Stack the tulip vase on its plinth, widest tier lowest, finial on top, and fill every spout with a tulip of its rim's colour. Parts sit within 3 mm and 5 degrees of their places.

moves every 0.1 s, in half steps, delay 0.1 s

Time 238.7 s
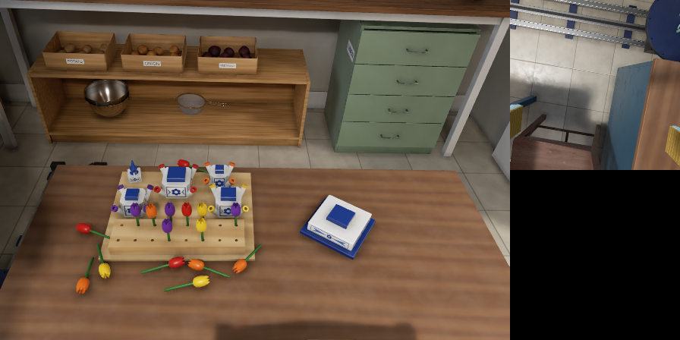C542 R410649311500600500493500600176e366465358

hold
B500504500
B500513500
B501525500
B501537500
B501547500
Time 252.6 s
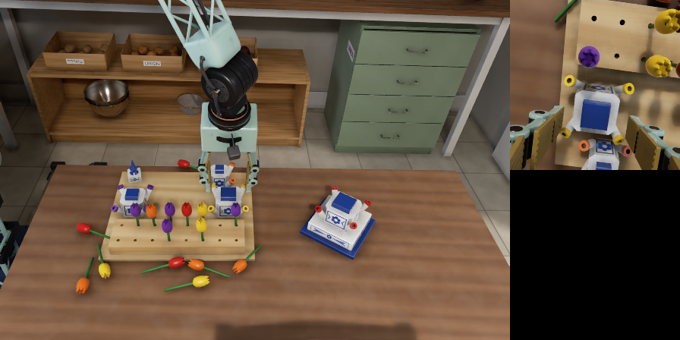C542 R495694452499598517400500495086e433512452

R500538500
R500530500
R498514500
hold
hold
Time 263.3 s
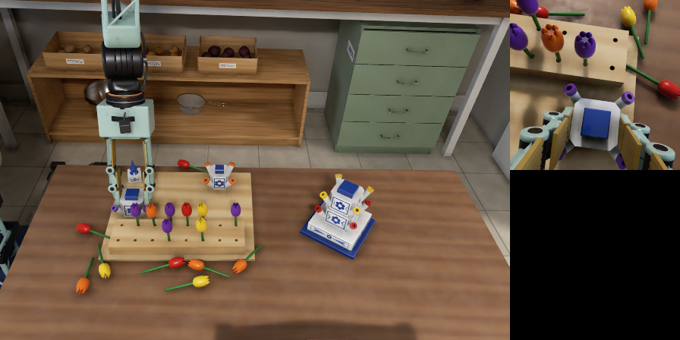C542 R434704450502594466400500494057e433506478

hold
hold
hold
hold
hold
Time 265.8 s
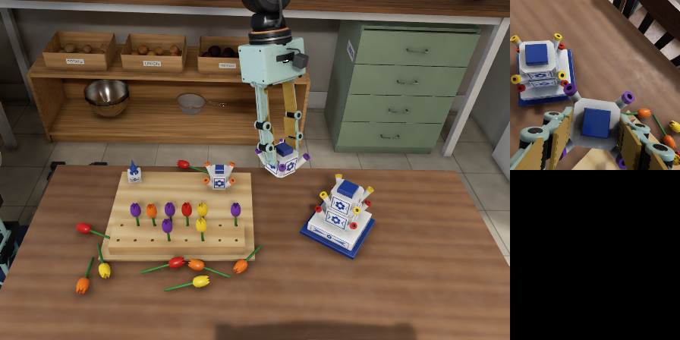C542 R528658445517593468427490432057e428498477

R624504487508472490500
R620510488508474488500
R600520490504480487500
R575530490502488487500
R541538492500494488500
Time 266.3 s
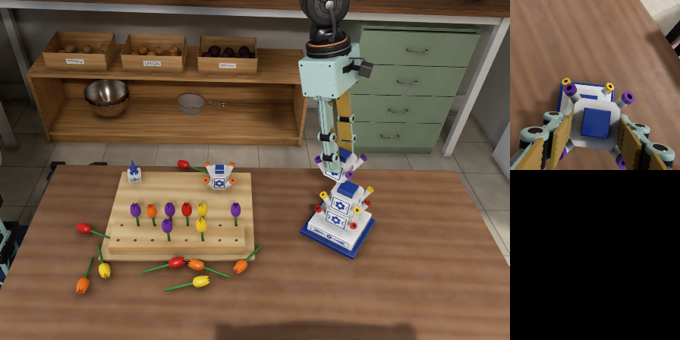C542 R561659443524595481445497417057e440518470

R513538495
R502522498
R498508498
hold
hold
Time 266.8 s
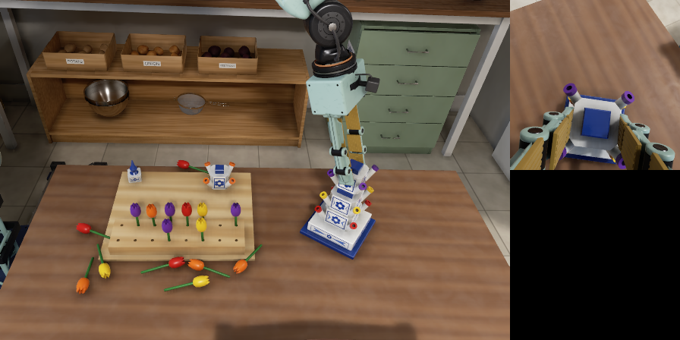C542 R566666442530594481447500415057e442524469

hold
hold
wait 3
R498506498
R498514498
R500518500
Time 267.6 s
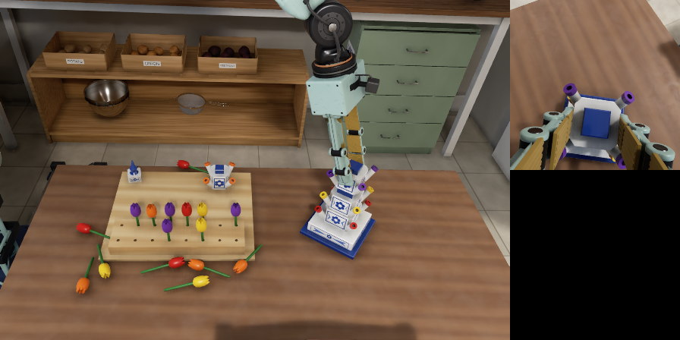C542 R566667442529594481447500415057e443524469

R500518500
R500514500
R500512500
hold
hold
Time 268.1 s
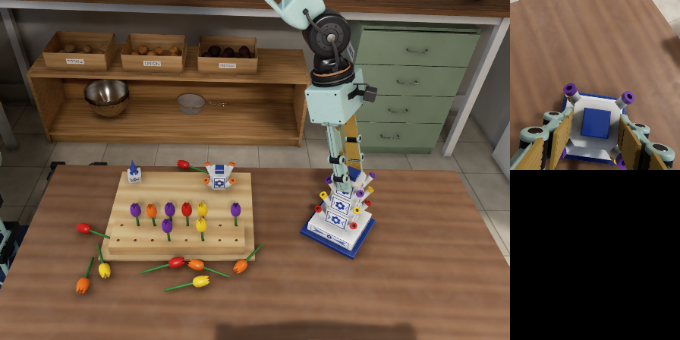C542 R566672442529594481447500415057e444527468

hold
R500500500500500500513
hold
hold
hold
hold
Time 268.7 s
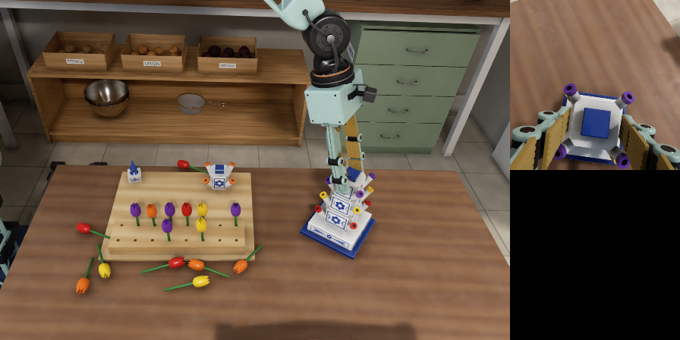C542 R566672442529594482447500415070e444527468

hold
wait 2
R500474500
R498450500
R487444506504504499500
R472462513506508501500
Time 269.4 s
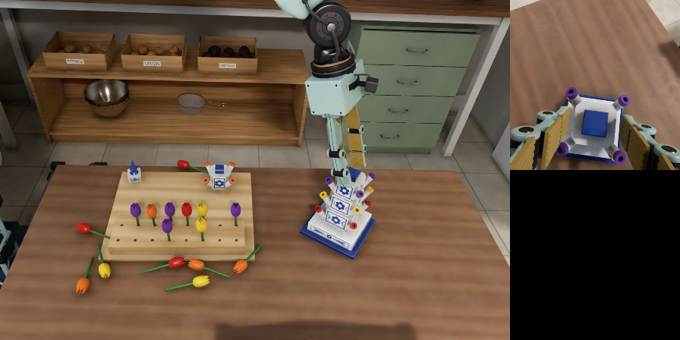C542 R566664442530594482447501415070e442523469

R443482523513516504500
R415496536520524507500
R398510541524530510500
R393520546527534513500
R391526547527536513500
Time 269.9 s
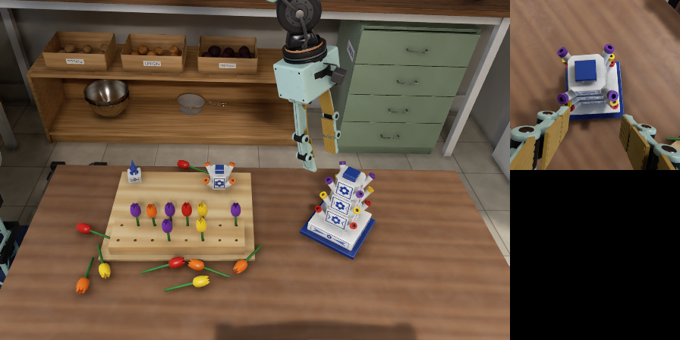C542 R545663451524597491430511430070e434508469

R389528547527538515500
R389530547528540517500
R392532544526540518500
R391534547524540520500
R393536546522538520500
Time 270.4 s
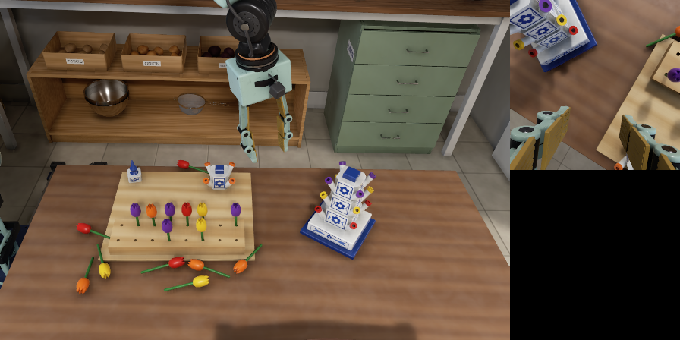C542 R515670463514599505408515464070e427498469

R394542544518536521500
R402546541516532521500
R421548533514522520500
R444550525509512517500
R470548514506504513500
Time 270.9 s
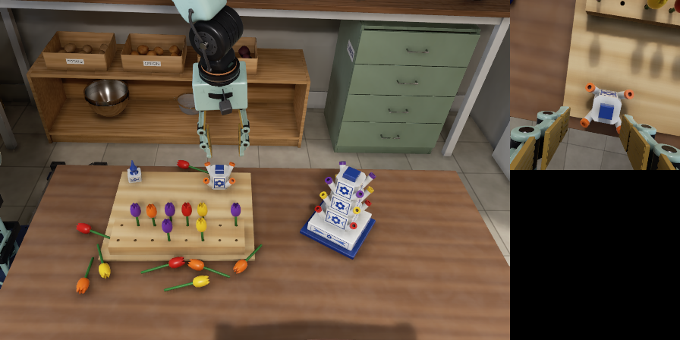C542 R490682474503599516400505494070e426497469

R489542504503500507500
R500524498
R500508500
hold
hold
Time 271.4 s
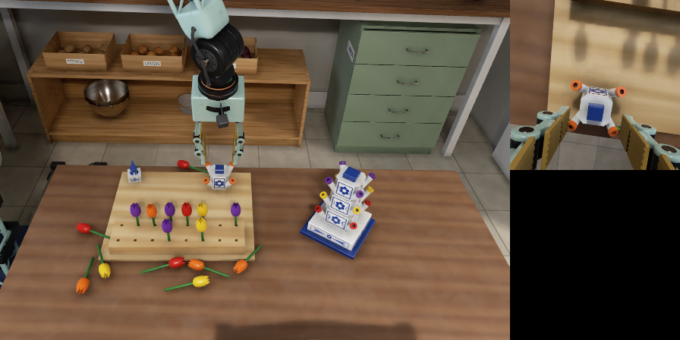C542 R487689475499598518400500494070e430503468

R500524500
R500546500
R500556500
R498548500
R500538500
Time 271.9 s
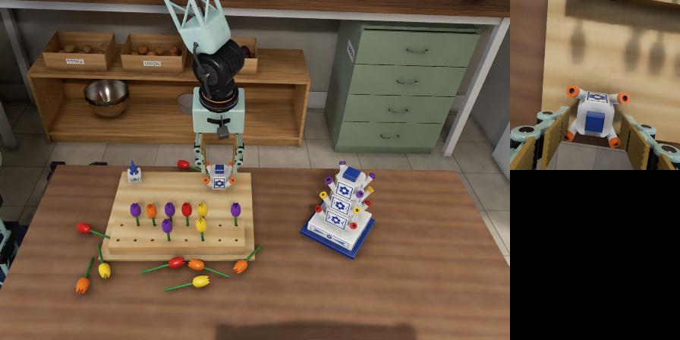C542 R487699475499598518400500494070e434509467

R500530500
R500514500
hold
hold
hold
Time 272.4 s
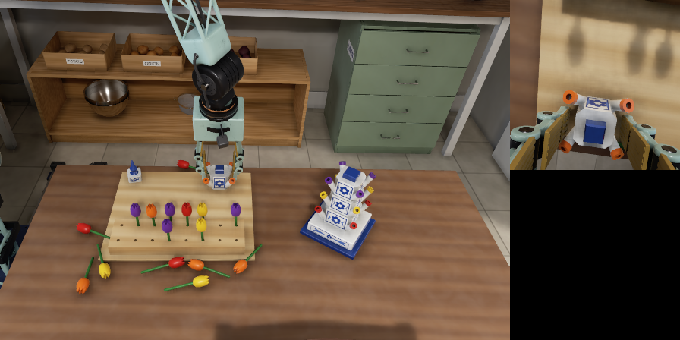C542 R487703475499598518400500494070e437514467

R500500500500500500471
hold
hold
hold
hold
hold
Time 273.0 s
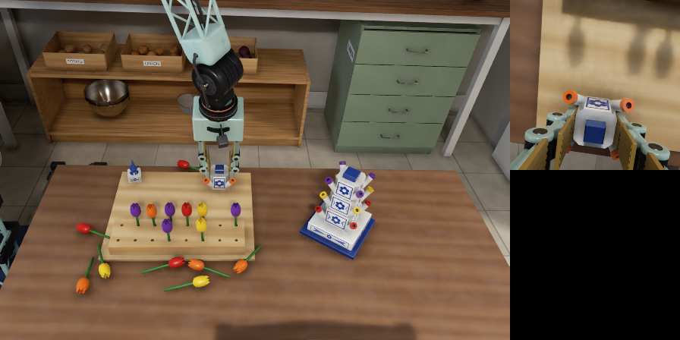C542 R487703475499598518400500494049e437514467

hold
hold
R500474500
R506448497500502500500
R528428487502510502500
R554426476505520505500
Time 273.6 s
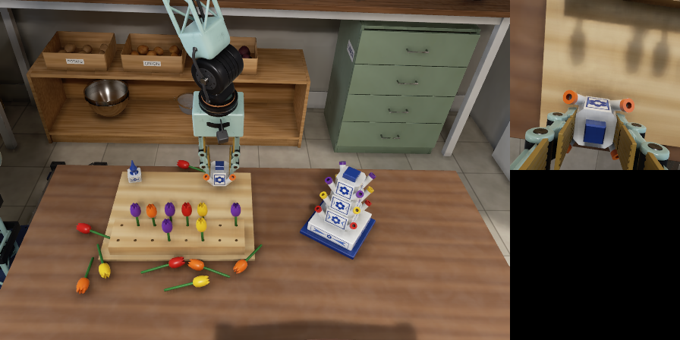C542 R488698475500598517400501495049e434510467

R577428465506526511500
R590428461506530513500
R598434459505532513500
R600436457502532512500
R599438455498530511500
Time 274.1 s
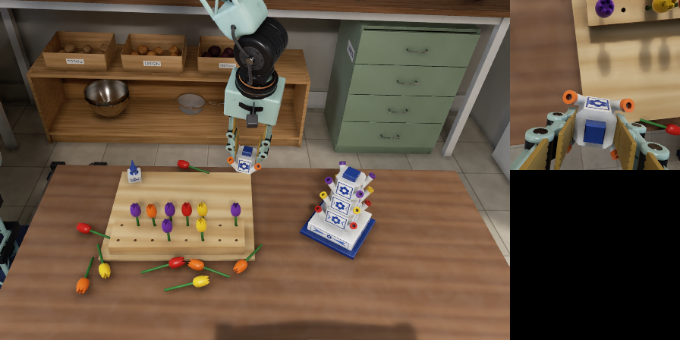C542 R508678466494597522403489520049e434510461

R602442457495528507500
R602444457493528503500
R604444456492526499500
R604446456493520493500
R604448456494514487500
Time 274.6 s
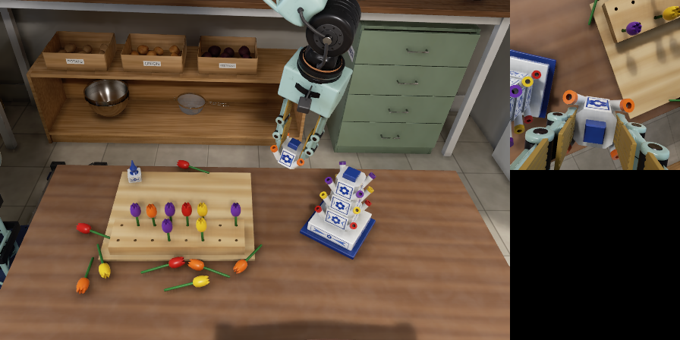C542 R536661454491598519413483545049e441524457

R605452454494510481500
R601460455496506476500
R585480464498502478500
R564500474497502482500
R538522487498502488500
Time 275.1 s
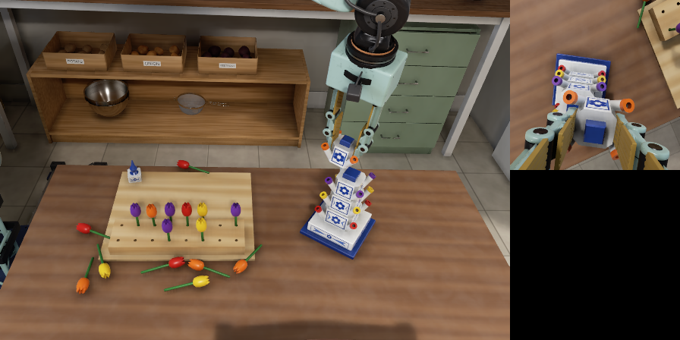C542 R562649442504599516415495552049e446539453

R516530497499500492500
R504522499
hold
hold
hold
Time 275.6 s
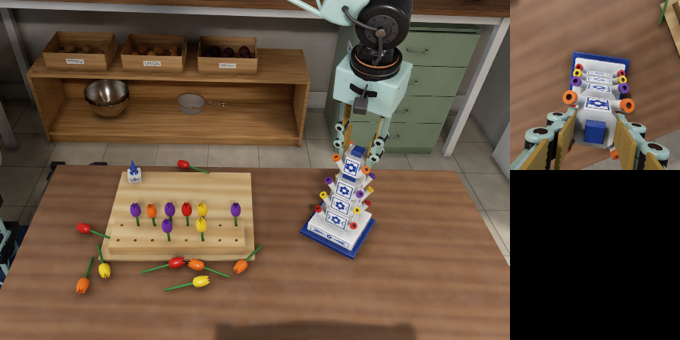C542 R567654440509598515415500553049e447542452

hold
hold
R500508502
R500516502
R500520502
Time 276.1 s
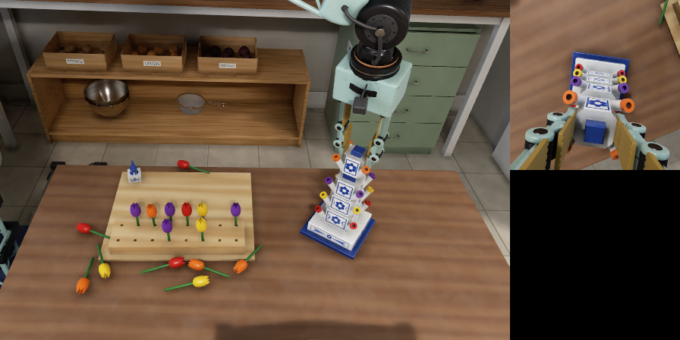C542 R567654440509598515415500553049e447542452

R500520500
R500516500
R500512500
R500504500
R500502500
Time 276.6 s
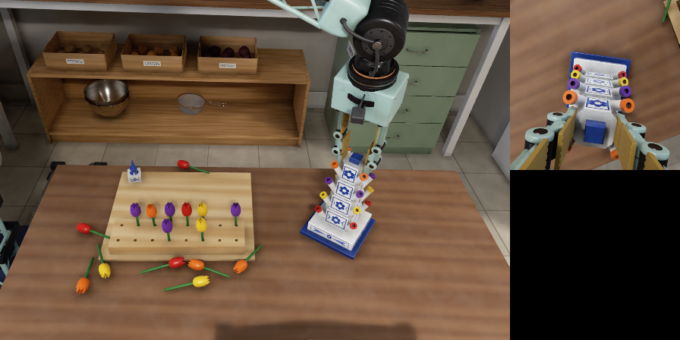C542 R567659440509598515415500553049e448545452

hold
hold
R500504500500500500513
hold
hold
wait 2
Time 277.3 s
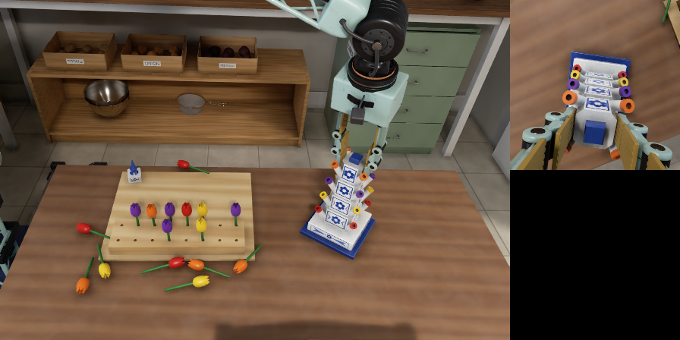C542 R567660440509598515415500553060e448545452

hold
hold
hold
R500470500
R498442500
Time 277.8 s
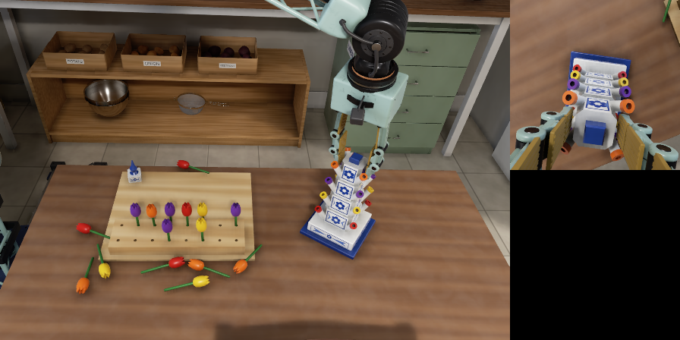C542 R567660440509598515415500553062e448545452

R481430506498504500500
R461442511499508504500
R428460519498514511500
R399480527495520515500
R382498534493522518500
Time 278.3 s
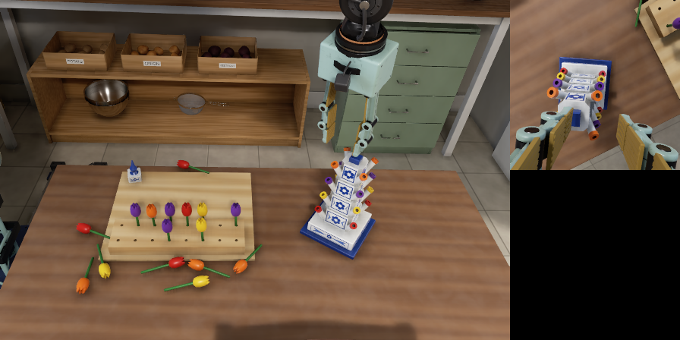C542 R555645443507599513420498560062e441526455

R378508533493522518500
R378518531493522520500
R376522533493522520500
R378526535491522518500
R378528533491520518500
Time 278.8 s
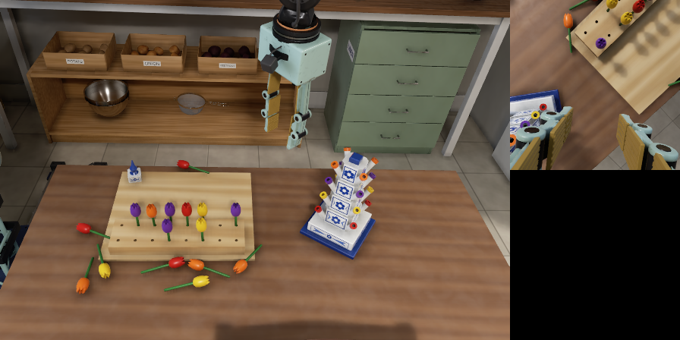C542 R522649453498600506436494577062e428500463

R382530532491520516500
R382532532490520514500
R380532533492518514500
R382534532492518514500
R382538532492518514500
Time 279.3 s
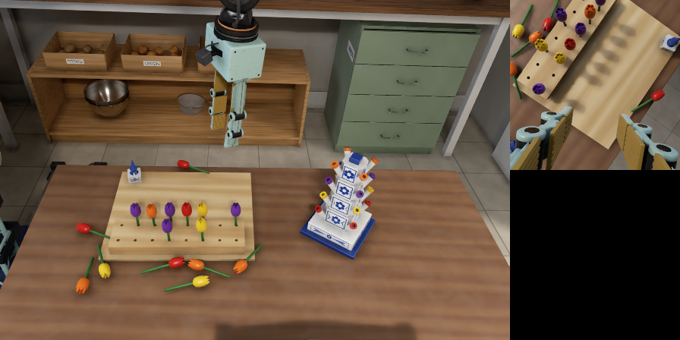C542 R489658461490600499452497588062e418487471

R382538534492516512500
R384540532492516512500
R384542532492514514500
R386546531494512513500
R388552531494512513500
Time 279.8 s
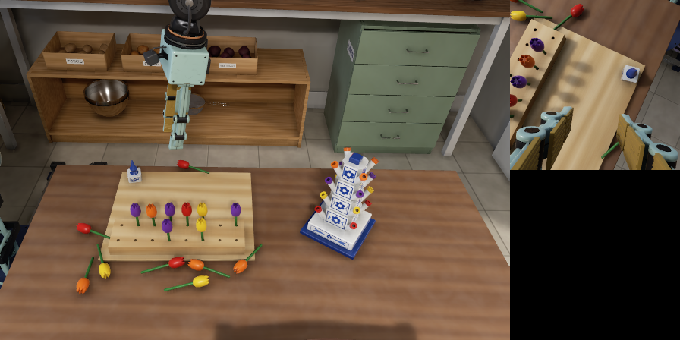C542 R456669470482598493466501594062e414482478

R392558530495512515500
R399564527497510517500
R424568520499504516500
R452568513499502514500
R477560506500500512500
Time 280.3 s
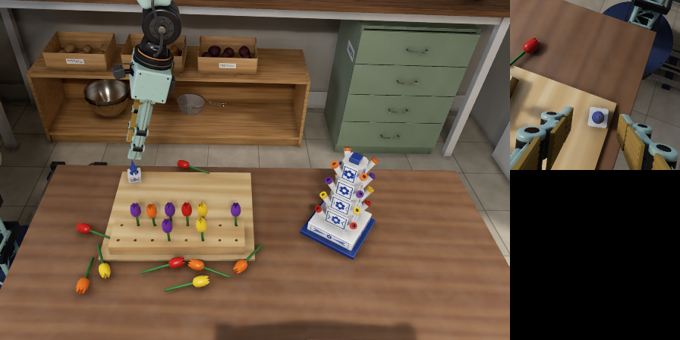C542 R430685477471595491473501596062e421490485

R492544501
R498522500
R500506500
hold
hold
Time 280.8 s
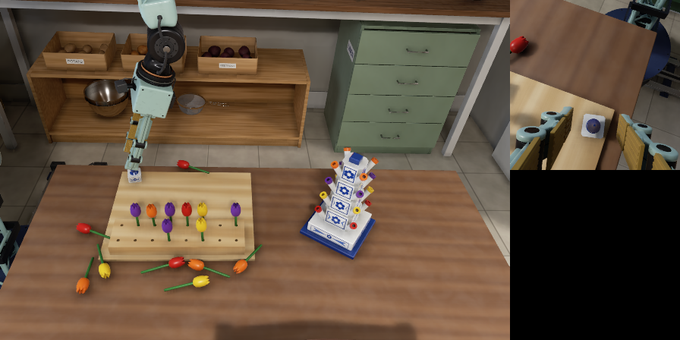C542 R428693478467594491473500596062e429499486

R500524502500500500492
R502546502
R502556500
R500548500
R500538500
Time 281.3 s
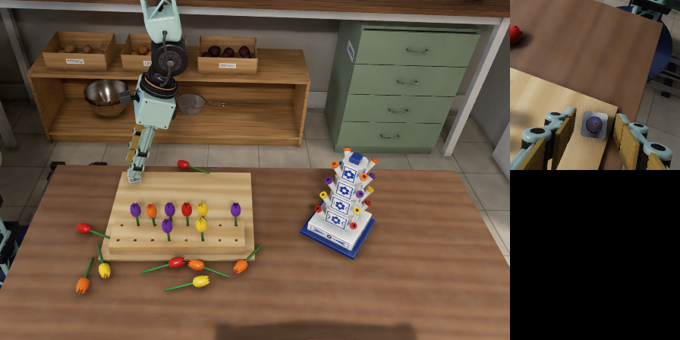C542 R428703478465593491473500596054e434507486

R500528500
R500514500
R500504500
R500500500
hold
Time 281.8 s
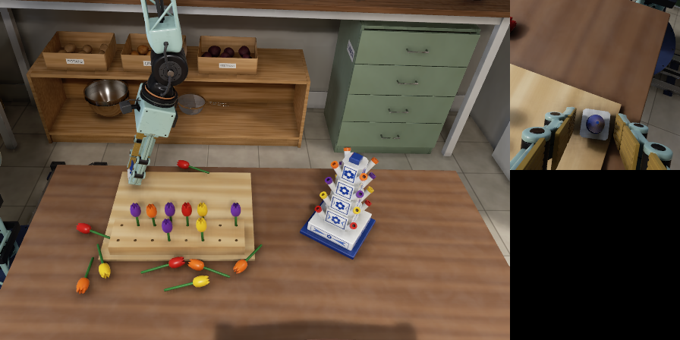C542 R428708478466594491473500596054e437512486

hold
hold
R500500500500502500473
hold
R500500500500500500500
hold
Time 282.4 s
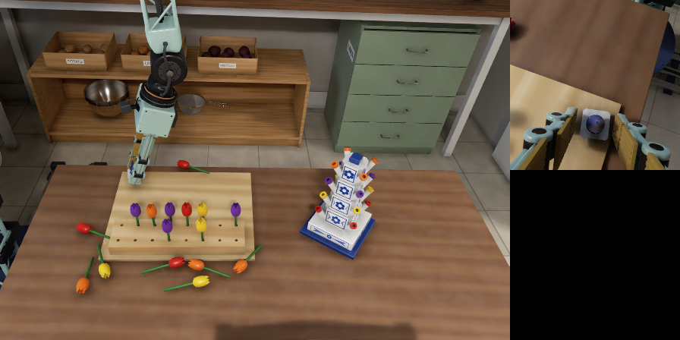C542 R429708478467594491474500597045e437512485

hold
hold
hold
R500500500500500500491
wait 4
R502474500
R508450499502498498500
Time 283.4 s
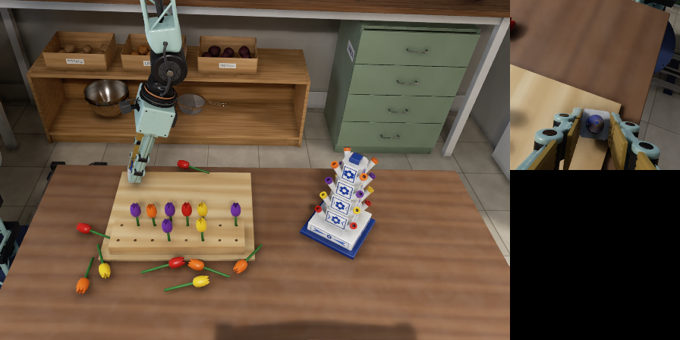C542 R429708478467594491474500596035e437512485

R529438493505488495500
R554440484507474493500
R579440477509464492500
R599442473510456490500
R609444472510450488500
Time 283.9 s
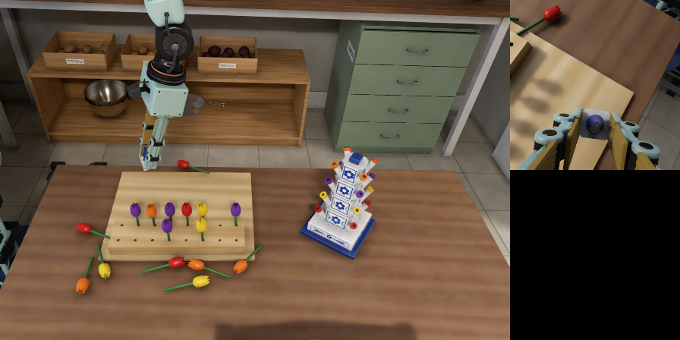C542 R443691474475597491453496588035e428498483

R609446472508446488500
R609448472506444487500
R610450469504442487500
R610452469502440489500
R611450471502438489500
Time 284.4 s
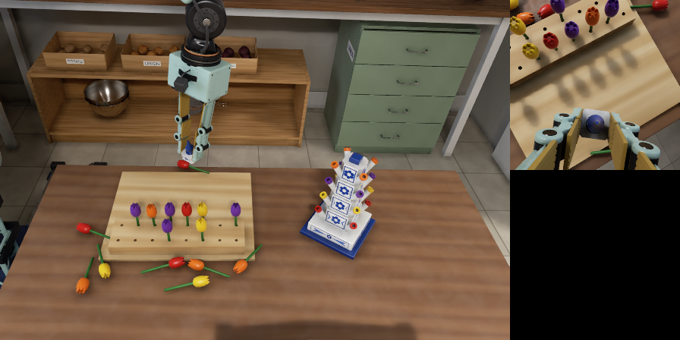C542 R473676466489599490414496551035e422491479

R613452471500438490500
R612452469498438490500
R612454469496438491500
R612454469494438489500
R612454469492440489500
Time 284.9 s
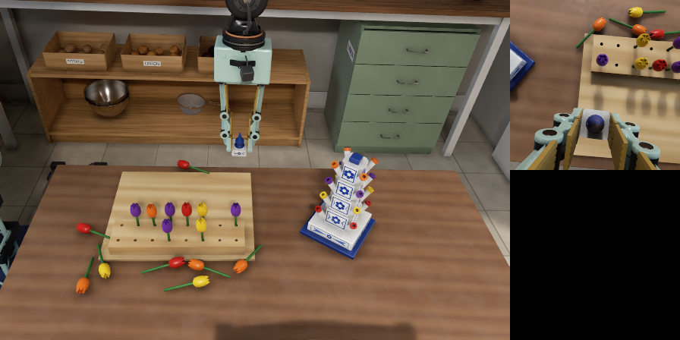C542 R504662458501599488400500494035e423492475

R613456471492440489500
R613458471490442490500
R614458469488444490500
R614458469486446490500
R615462471486450488500
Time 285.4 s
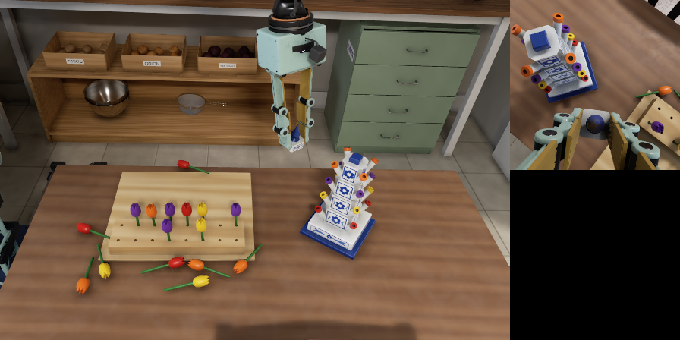C542 R535649450513598485419502441035e427497473

R615466471485454486500
R610472469487458486500
R595488474490472488500
R570504481492486487500
R539520489494494489500
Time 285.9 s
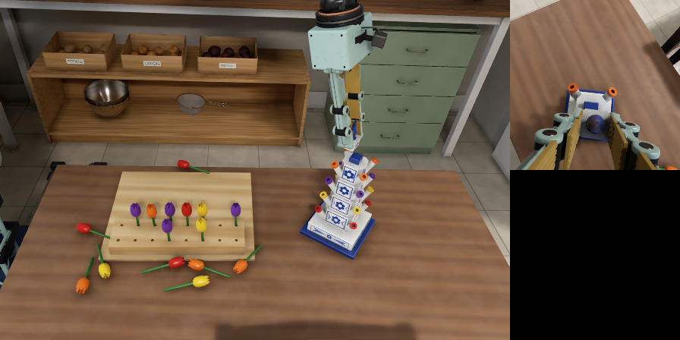C542 R563642442525595482445499417035e435510470

R513530495
R502522500
R500510502
hold
hold
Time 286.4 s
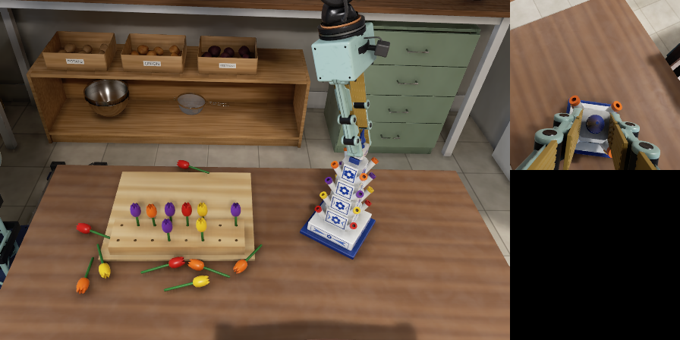C542 R566646441529594481446499416035e437514469

hold
hold
R500508500
R500516500
R500520500
R500520500
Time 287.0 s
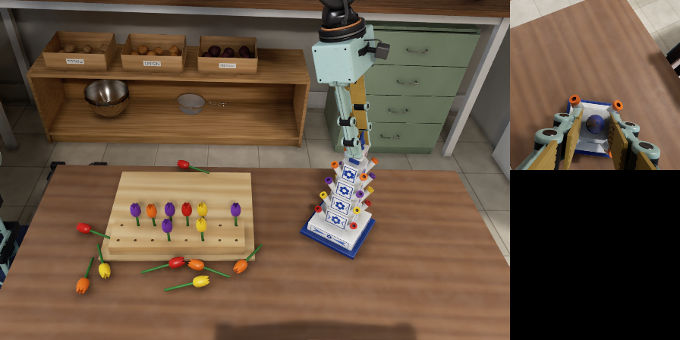C542 R566648441529594481446499416035e438515469

R500516500
R500512500
R498506500
hold
R500502500
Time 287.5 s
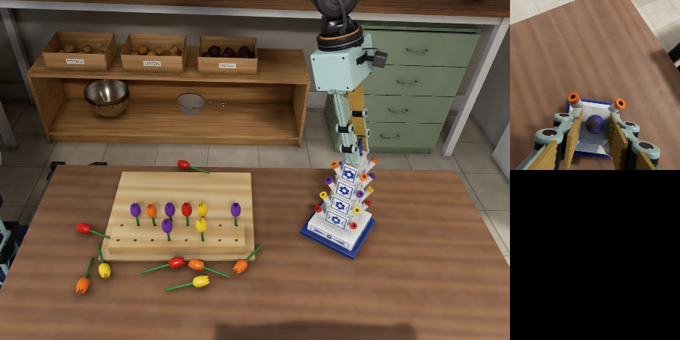C542 R566652442529594481446499416035e439517469

hold
R500502500500498500513
hold
R500502500500500500500
hold
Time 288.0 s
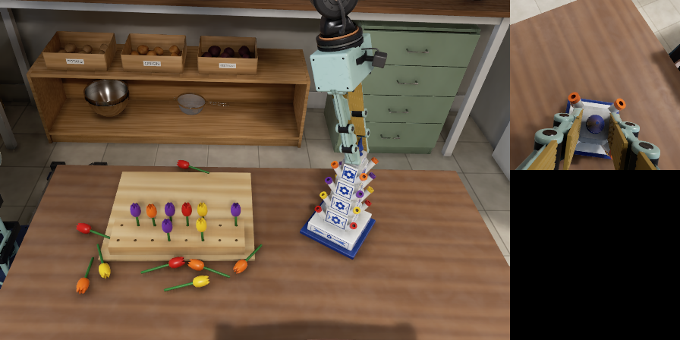C542 R566652441529594481447500415037e439516469

hold
hold
hold
hold
R500470500
R498446502500502500500
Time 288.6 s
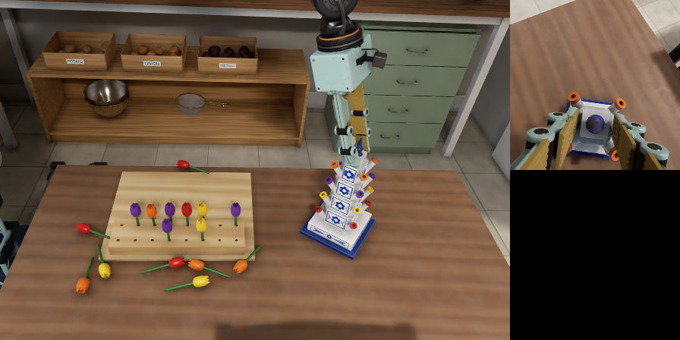C542 R566652442529594481447499415048e439517469

R486446513506512499500
R473472521511526496500
R443498523518546497500
R410516521524564498500
R396530509526574499500
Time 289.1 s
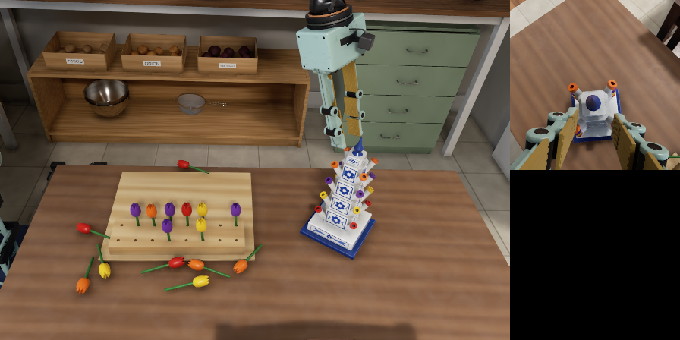C542 R557644446528595483426510433048e433506471

R388536498529580501500
R388536490527582503500
R390534486525584503500
R395536483523584504500
R394534479523584506500
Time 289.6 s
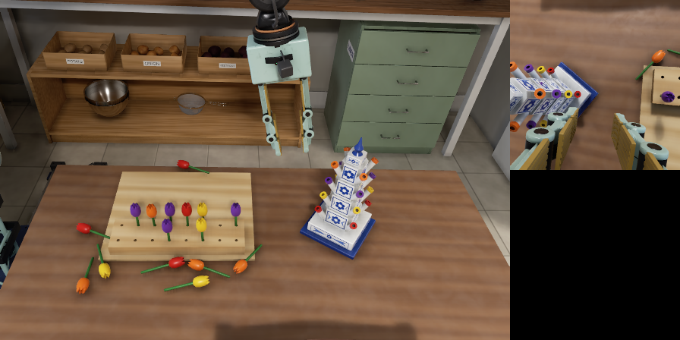C542 R527653445520597488403521508048e423493468

R394536475521584506500
R395536473518584507500
R393538473516584507500
R391542471516584509500
R388546466514584510500
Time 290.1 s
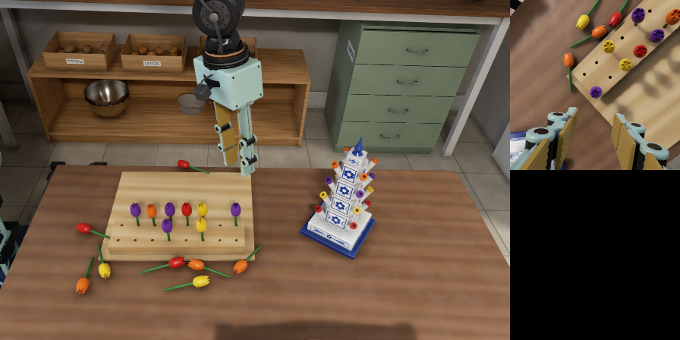C542 R495664437510599494447511584048e416487458

R390548466512580510500
R405552469508562513500
R428554475506542513500
R461552487504520511500
R485544495
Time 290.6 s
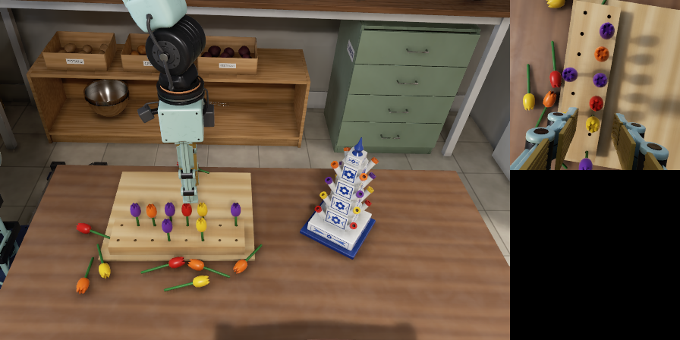C542 R473677430502600498494502600048e415489449

R498526500499500504500
R500508500
hold
hold
R500520502498500500486
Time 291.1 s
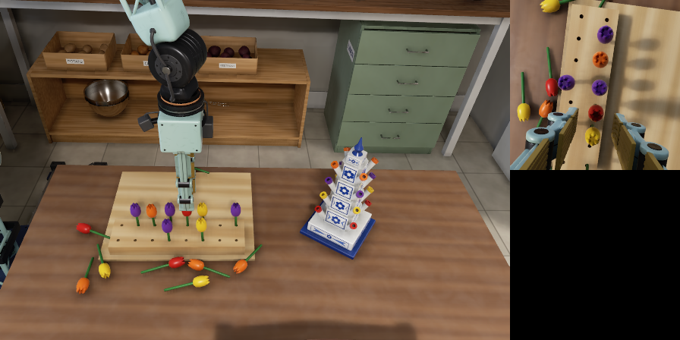C542 R472681430500600498495502600048e418493448

R498538502496500501500
R500544502
R500534500
R500526498
R502522498
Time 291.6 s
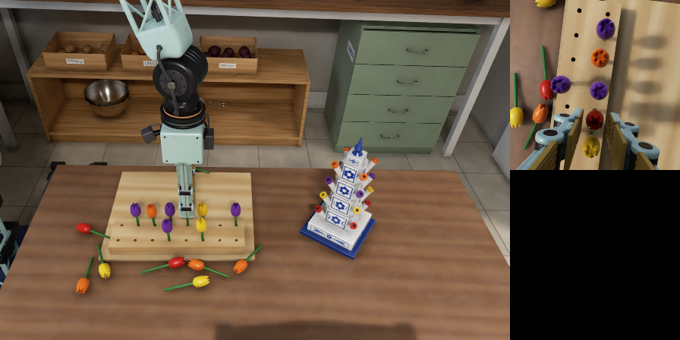C542 R472690430499600497495503600034e423499448

R500512500
hold
hold
hold
R500500500500500500483
hold
